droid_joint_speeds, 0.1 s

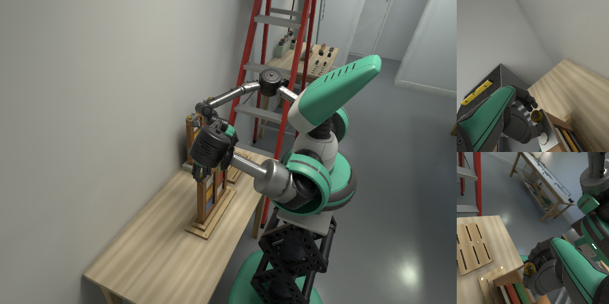R joints 108 22 -110 85 123 -111 -152, 403 -112 340, 0 0 -100, -84 -54 0, 32, tips 15 23 125, 23 70 125, 6 70 125, -10 40 66, -22 39 59. L joints 121 22 -120 108 101 -102 163, 398 123 339, 0 0 -100, -5 -100 0, 32, tips 15 -23 125, 23 -70 126, 6 -71 126, -10 -40 66, -22 -39 59. Torso joints 365. Base. Camera -33 886 1158, 30 -72 -62, -90 -43 5

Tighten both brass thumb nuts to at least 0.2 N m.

[0.00, 0.00, 0.00, 0.00, 0.00, 0.00, 0.00, 0.73, 0.001, 0.029, 0.000, 0.000, -0.025, 0.000, 0.000, -0.025, 0.000, 0.000, 0.000, 0.000, 0.000, 0.000, 0.000, 0.00, 0.00, 0.00, 0.00, 0.00, 0.00, 0.00, 0.73, -0.001, -0.026, 0.000, 0.000, 0.030, 0.000, 0.000, 0.030, 0.000, 0.000, 0.000, 0.000, 0.000, 0.000, 0.000, 0.000, 0.000, 0.000, 0.00]
